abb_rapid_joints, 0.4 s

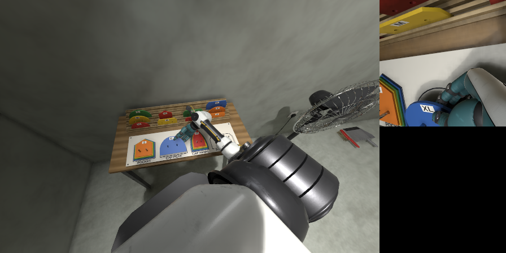R joints 3 25 90 67 -78 68, 414 -210 42, -4 97 -23, 46 -19 -87, 0, tips 17 40 124, 22 54 125, 6 52 125, -12 50 121, -27 48 109. Torso joints 427. Base. Head -37 55. Camera 50 -48 727, 46 -35 -82, -60 -80 0
MoveAbsJ [2.8,24.9,89.8,67.5,-77.7,67.9], vmax, fine, tool0;
g_MoveTo 0.0;
Set_thumb [16.5,39.8,123.8];
Set_index [21.6,54.2,125.2];
Set_middle [6.4,51.6,125.2];
Set_ring [-12.4,49.7,120.9];
Set_little [-27.4,48.2,108.9];
Set_torso [426.9];
Set_base [0.0,0.0,0.0];
Set_head [-36.9,54.6];

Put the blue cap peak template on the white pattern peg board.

g_MoveTo 2.3;
Set_thumb [16.5,36.3,124.0];
Set_index [21.4,57.6,125.3];
Set_middle [6.8,55.0,125.3];
Set_ring [-12.5,53.3,121.1];
Set_little [-27.9,51.2,108.9];
Set_base [0.1,0.0,0.0];
